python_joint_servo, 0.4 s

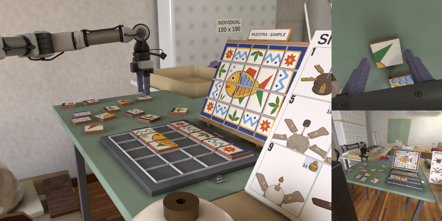R joints -45 87 85 74 -86 -95 -16, 851 85 38, 0 0 -100, -22 -98 0, 60. Torso joints 609. Base. Camera 181 -928 285, 59 77 -26, 79 -62 -4
arm.servo_j([-0.781, 1.525, 1.478, 1.295, -1.499, -1.650, -0.286])
arm.gripper.move(0.060)
torso.move(0.609)
base.move(0.000, 0.000, 0.000)

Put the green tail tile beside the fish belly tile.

arm.servo_j([-0.781, 1.494, 1.489, 1.290, -1.480, -1.632, -0.281])
